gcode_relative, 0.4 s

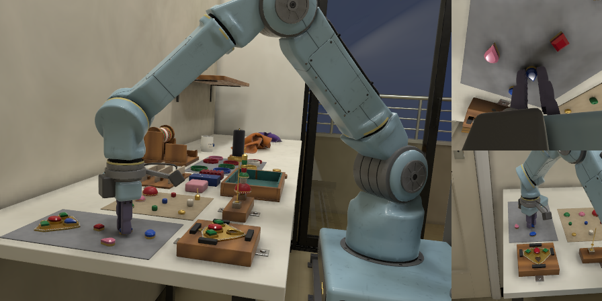R 542 232 17, -1 -1 -100, 69 -72 0, 14. Camera 249 827 253, 19 -97 -14, -98 -20 5

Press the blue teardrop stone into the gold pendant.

G91 G1 X-11.5 Y0.6 Z26.2 A0.0 B0.0 C-2.9 S0.2
